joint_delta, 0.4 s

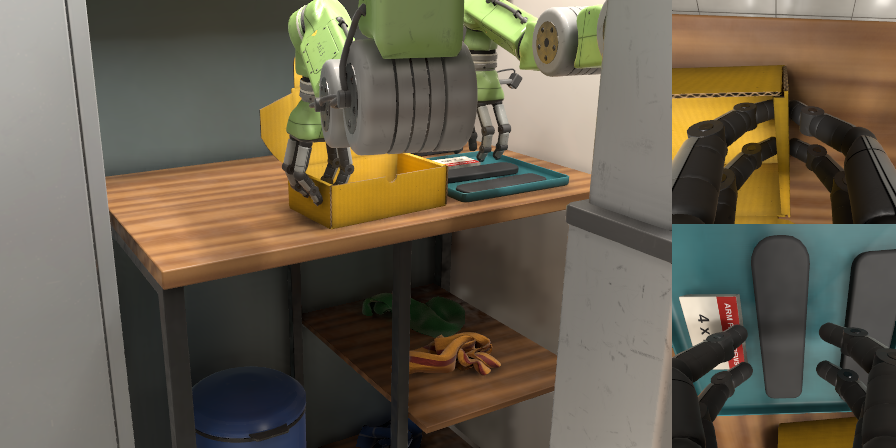R joints 12 38 30 34 46 -128 -145, 648 -316 857, -1 0 -100, -100 1 1, 58, tips 19 -37 147, 18 37 147, -18 37 146, -18 -37 147. L joints -17 0 68 41 45 -129 -26, 554 62 850, 9 0 -100, -2 100 0, 3, tips 19 8 146, 18 -11 146, -18 -9 147, -18 10 146. Torso joints 658. Base. Camera -495 560 1183, 85 -43 -32, -45 -89 -1

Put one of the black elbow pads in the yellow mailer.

R500495493508489515491501t500500500i500500500m500500500r500500500 L500500498500499501499497t500475486i500535478m500536477r500467479 B500500500
